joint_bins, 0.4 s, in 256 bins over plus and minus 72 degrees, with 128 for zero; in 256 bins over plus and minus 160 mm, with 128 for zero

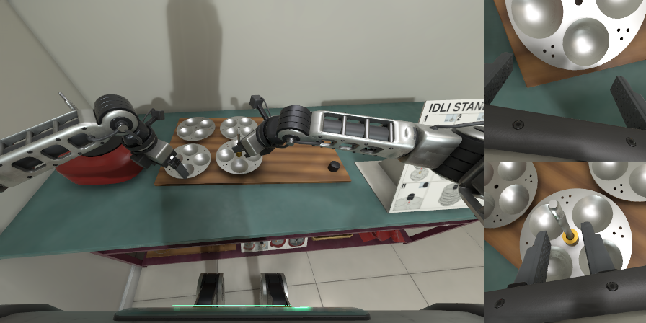R joints 71 35 -85 111 -130 52 35, 480 2 101, 46 52 -72, 74 -67 0, 36. L joints 55 56 -61 117 -112 88 29, 418 221 69, 16 -8 -98, -43 -90 0, 110. Torso joints 365. Base. Head 0 50. Camera 117 -1 454, 64 0 -76, 0 -100 0

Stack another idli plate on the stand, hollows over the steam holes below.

143 96 130 87 159 143 104 2 127 128 127 128 127 127 128 255 128 128 128 128 128 128
